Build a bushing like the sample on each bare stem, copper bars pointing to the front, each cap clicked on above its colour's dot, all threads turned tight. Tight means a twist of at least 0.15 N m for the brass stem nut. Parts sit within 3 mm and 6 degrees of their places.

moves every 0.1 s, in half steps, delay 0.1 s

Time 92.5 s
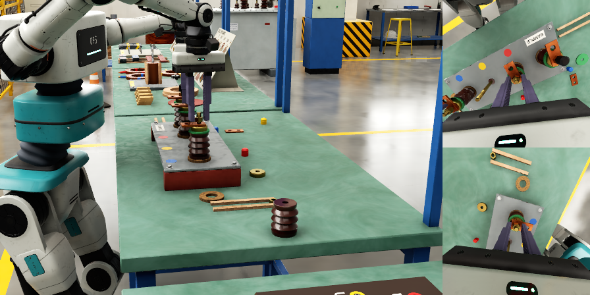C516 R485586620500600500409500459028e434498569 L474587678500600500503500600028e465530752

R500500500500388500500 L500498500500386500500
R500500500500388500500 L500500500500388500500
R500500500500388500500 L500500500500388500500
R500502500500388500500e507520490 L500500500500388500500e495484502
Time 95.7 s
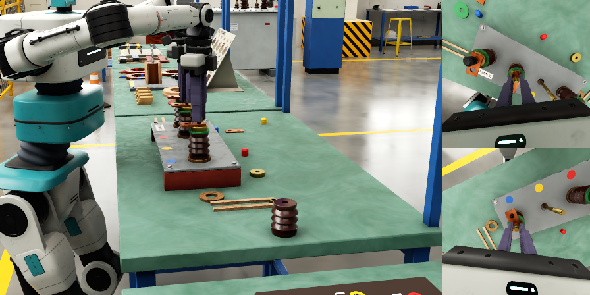C516 R485586620500600500552500585018e441520559 L474587679500600500554500416018e461515752

R500500500500614500500e496480505 L500500500500612500500
R500500500500614500500 L500500500500612500500
R500500500500612500500 L500500500500612500500
R500500500500612500500 L500500500500612500500
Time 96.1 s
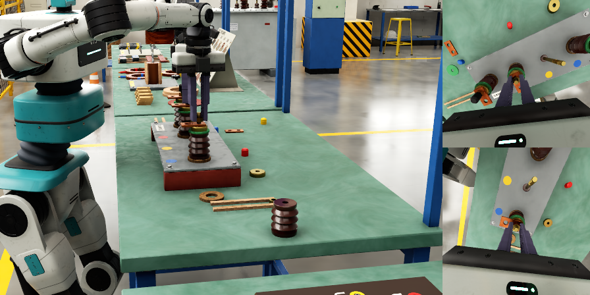C516 R485586620500600500599500515018e440516559 L474587679500600500471500404018e462518753

R500500500500612500500e494478508 L500500500500612500500
R500500500500612500500 L500500500500614500500e504514502
R500500500500614500500 L500500500500614500500
R500500500500614500500 L500500500500612500500
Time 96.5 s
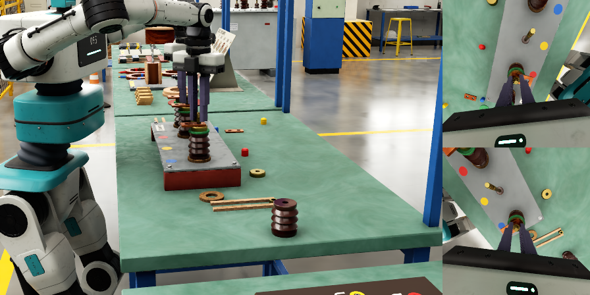C516 R485586620500600500575500434018e438511561 L474587679500600500408500461018e463522753

R502500501500612500500 L500500500500612500500e503510497
R502500501500612500500 L500500500500612500500
R502500501500612500500e493474512 L500500500500612500500
R500500500500612500500 L500500500500614500500
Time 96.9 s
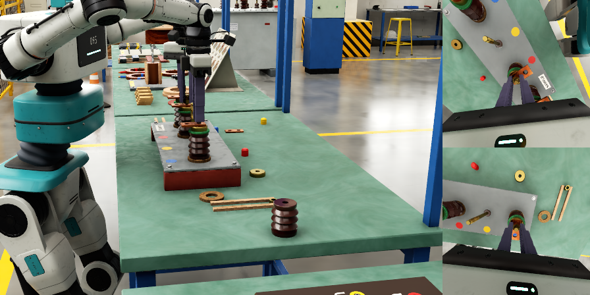C516 R485587620500600500498500400018e437507563 L474587679500600500411500545018e464525753

R500500500500614500500 L500500500500614500500
R500500500500614500500 L500500500500612500500
R500500500500612500500e491472520 L500500500500612500500e503508499
R500500500500612500500 L500500500500612500500
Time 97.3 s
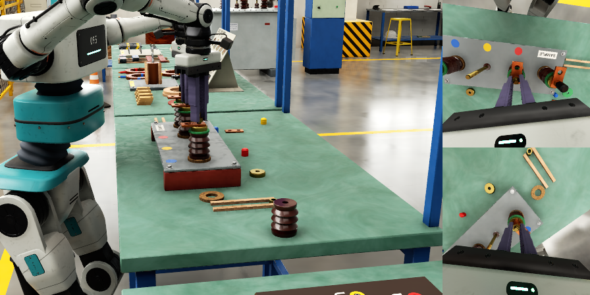C516 R485587620500600500422500438018e435501566 L474587679500600500478500597018e465528753

R500500500500612500500 L500500500500612500500
R500500500500604500500 L500500500500614500500
R500500500500564500500 L500500500500614500500e502510501
R500500500500522500500 L500500500500604500500
